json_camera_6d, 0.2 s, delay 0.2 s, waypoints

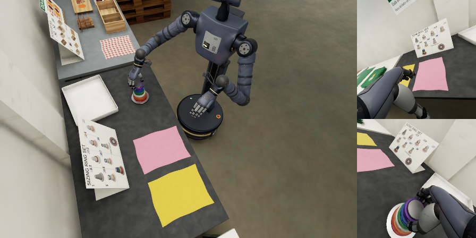R -294 -245 1336, 9 64 76, -64 62 -44, 59, tips 14 11 124, 21 85 125, 4 85 125, -13 79 122, -28 81 109. L 116 -65 1129, -29 53 80, 62 -53 58, 96, tips 15 12 123, 21 -106 124, 4 -106 125, -13 -107 122, -28 -104 102. Base. Camera 1159, 5 -53 -85
{"right": {"position": [-0.294, -0.245, 1.336], "rotation": [0.759, 0.449, -0.472, -0.644, 0.623, -0.444], "gripper": 0.059, "thumb": [0.014, 0.011, 0.124], "index": [0.021, 0.085, 0.125], "middle": [0.004, 0.085, 0.125], "ring": [-0.013, 0.079, 0.122], "little": [-0.028, 0.081, 0.109]}, "left": {"position": [0.116, -0.065, 1.129], "rotation": [-0.728, -0.664, 0.172, 0.621, -0.532, 0.575], "gripper": 0.096, "thumb": [0.015, 0.012, 0.123], "index": [0.021, -0.106, 0.124], "middle": [0.004, -0.106, 0.125], "ring": [-0.013, -0.107, 0.122], "little": [-0.028, -0.104, 0.102]}, "base": [0.000, 0.000, 0.000]}

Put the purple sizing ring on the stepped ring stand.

{"right": {"position": [-0.294, -0.245, 1.336], "rotation": [0.759, 0.449, -0.472, -0.644, 0.623, -0.445], "gripper": 0.063, "thumb": [0.014, 0.008, 0.124], "index": [0.021, 0.088, 0.125], "middle": [0.004, 0.088, 0.126], "ring": [-0.013, 0.082, 0.122], "little": [-0.028, 0.084, 0.109]}, "left": {"position": [0.116, -0.065, 1.129], "rotation": [-0.728, -0.664, 0.172, 0.621, -0.531, 0.576], "gripper": 0.096, "thumb": [0.015, 0.012, 0.123], "index": [0.021, -0.106, 0.124], "middle": [0.004, -0.106, 0.125], "ring": [-0.013, -0.107, 0.122], "little": [-0.028, -0.104, 0.102]}, "base": [0.000, 0.000, 0.000]}
